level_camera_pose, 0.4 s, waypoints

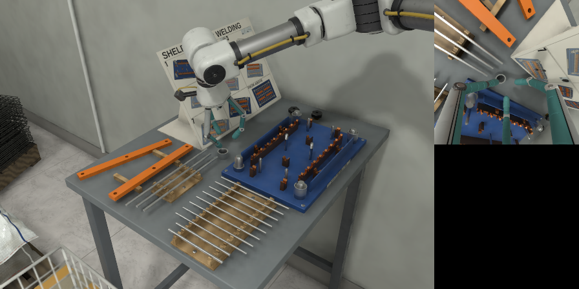R 1 578 924, 15 95 26, 48 -30 82, 42, tips 0 -27 200, 25 14 199, -24 13 199. Base. Camera 640, -2 55 84, 100 3 0
R500644481515595526548470582042t500500500i500500500m500500500 B500500500

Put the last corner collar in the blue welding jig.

R500646481495598521476479595042t500501499i499499500m501499500 B500500501
